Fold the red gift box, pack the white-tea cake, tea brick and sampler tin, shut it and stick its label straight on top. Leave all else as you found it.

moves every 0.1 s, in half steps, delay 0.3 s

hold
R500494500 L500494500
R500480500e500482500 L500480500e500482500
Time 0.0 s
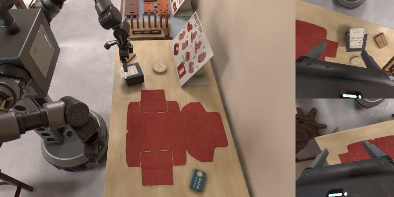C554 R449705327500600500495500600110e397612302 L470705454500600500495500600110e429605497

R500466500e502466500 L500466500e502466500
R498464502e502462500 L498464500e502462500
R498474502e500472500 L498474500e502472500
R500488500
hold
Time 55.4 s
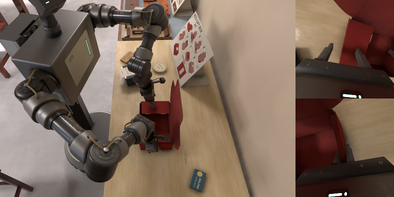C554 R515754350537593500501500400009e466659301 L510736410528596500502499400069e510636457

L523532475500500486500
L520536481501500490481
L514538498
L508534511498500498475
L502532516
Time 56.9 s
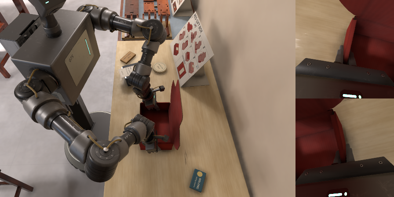C554 R515754350537593500501499400009e466659302 L516752410542591501502500400010e509650449

L504532501
L504536501
L504536499
L506536499
hold
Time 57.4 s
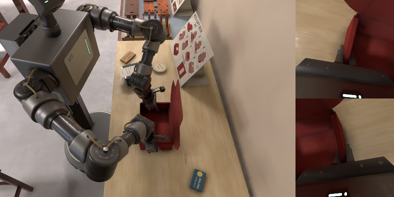C554 R515754350537593500501499400009e466659302 L515754410539592500502500400010e509650450

hold
hold
R503510504501500496497 L508532501500500488497
L508530501
R503510504499500496505
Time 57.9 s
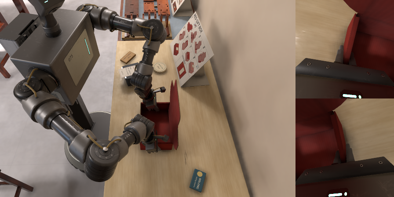C554 R515754350537593500501499400009e466659302 L515754410537593501502500400010e510651451

hold
R503502504 L508522501
R501488504 L508510501
R500472502 L508492499
R498456502 L508474499
R482458500502506500500 L506470497501506492500
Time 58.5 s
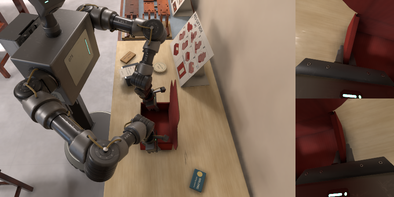C554 R515754350537593500500499400009e466659301 L515754410537593501502500400009e510650451

R461474497504518501500 L507482491503518494500
R449490495504524503500 L508496487503524496500
R447498495504526503500 L510502483503526496500
R447500497504526503500 L508504481503524496500
R445498499504526503500e505492507 L506504481504524497500
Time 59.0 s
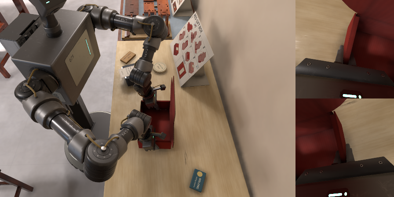C554 R510747348539592495491498400009e465654301 L516749408541591495491498400009e510646453

R450498501504524503500e510490511 L504502481502522498500
R460498501504518501500e505490509 L504504483501518496500e497500494
R472498502504512501500e500496500 L504504487501510496500e495500491
Le494494489
R495498505
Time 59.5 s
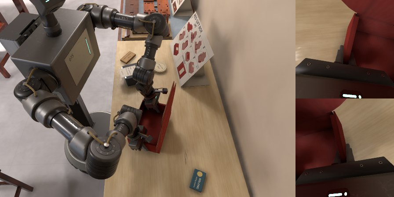C554 R497748347537592486467499406009e468653304 L517749403538591485468498405009e511646455

hold
hold
R529502565504484503500 L503508566502482498500
R561506625504470503500 L504512633502468498500
R575506655504464501500e560512603 L506516663502462498500e529522597
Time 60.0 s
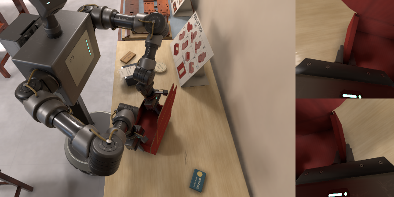C554 R495748346536592484463499407009e469653305 L518749402538591484464498407009e511645455

R576504659504464499500e552510606 L506516665502462498500e523524600
R573504656504464499500e544514605 L503514657504462497500e515524597
R567508642506466499500e533518598 L499514645506464497500e509532600
R540514591506478499500 L500520589506476497500e502534562
R515522540 L503530538e502534514
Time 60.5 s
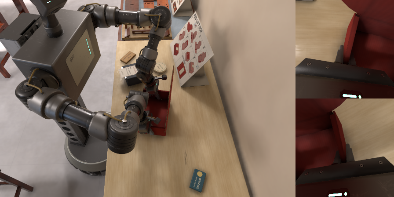C554 R511750378537593494489497401009e483657332 L519752438541591493490497401009e518649483

R503522510 L505536507e500534486
R501522508504498497521 L505540505503498496521e500536486
R501514510499498496500 Le504532481
L503534508
hold
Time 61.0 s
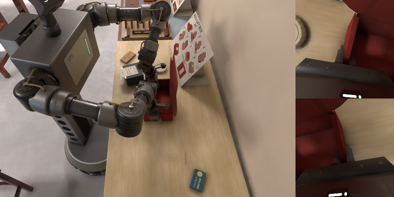C554 R518754392536593501501500400009e485660339 L518754453538593501502500400009e518653495

hold
hold
R502508502499502496477 L505528509502496484477
hold
hold
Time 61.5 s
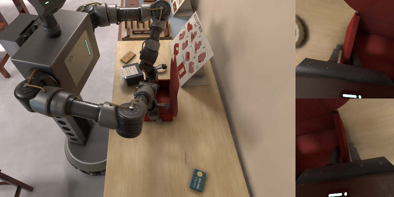C554 R518754393536593501503500400030e485661339 L518755452535594499502499400030e518653496

hold
L507528507
hold
R501504508 L507522505
R501494508501498494497 L507514505
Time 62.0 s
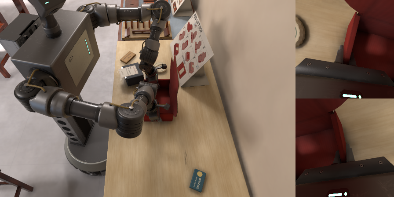C554 R518754392536593500502500400009e485660339 L518755453535594500502499400009e518653496

R501482508 L507500507
R499466508 L507484505
R499460506500500498500 L509474505
R497464504 L506474503503498490500
R496478503 L504486501
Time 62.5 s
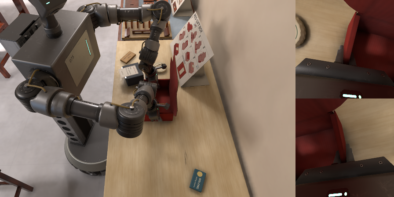C554 R519752393538593500502499400009e486658340 L518754453537593500503499400010e518652495

L504496499
hold
R497498504
hold
R499498538505492505500 L493502535503490496500
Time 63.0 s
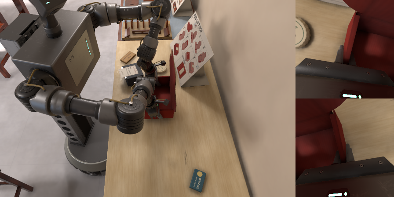C554 R519747393540592499502498400009e486655340 L518749453540592499502498400009e518649494

R508498602505480505500 L476502594505478495500
R512498652503472506500 L464504638505470495500e493502555
R511496672503468504500 L458504655503468496500e489502570
R506496679503468504500 L451506660504468497500e481504587
R505494677503468504500 L448504658504466497500
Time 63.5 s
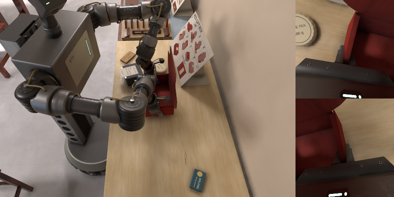C554 R521747405540592502511498401009e488656353 L515749465541591503511498401010e517649504

R504496633 L474506623
R506498560504504501500 L522508562506502497500
R511502505506520499500 L560510514506518497500e451528587
R514502482506526501500 L576508494506524497500e456532566
R514500482504526503500 L575508490506524497500e469532542
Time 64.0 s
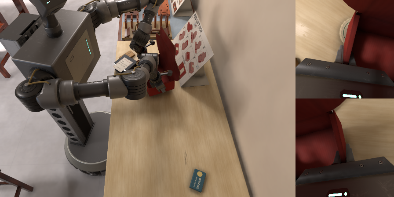C554 R524747443536593510532497405009e486659382 L505750500539592511532497405009e505651538

R514502484504526503500 L575510490504522497500e479528525
R514504486504526503500 L579514489504522497500e491522511
R518504483502526502500 L583518485501524496500e498512500
R520506483502526500500 L582522479501524496500
R520506481502526498500 L583524475501524494500
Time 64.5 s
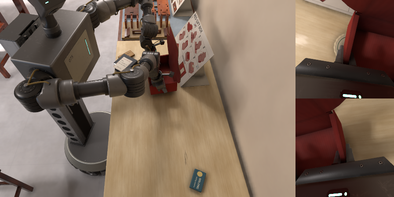C554 R528748438538592503509499400009e486661383 L523750499540591503509499400009e495656552

R522506481502526498500 L583524471499524492500
R520506481502526498500 L582526467499524490500
R520508481500526498500 L582528465499524490500
R520510481500526498500 L578532461497522490500
R518516485499520496500 L564538467497516490500
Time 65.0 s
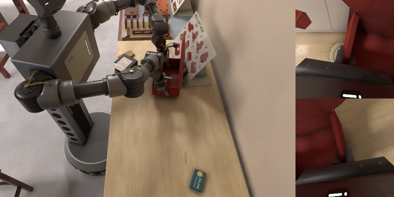C554 R531749433536593494485500401009e485664385 L541750493538592494485500401009e498657548

R515522492 L540548481e510530483
R514528498 L527556490e503532492
R514532500 L525564493e500536498
R514512502500500502521 L514514502500500502503 B500500500
hold
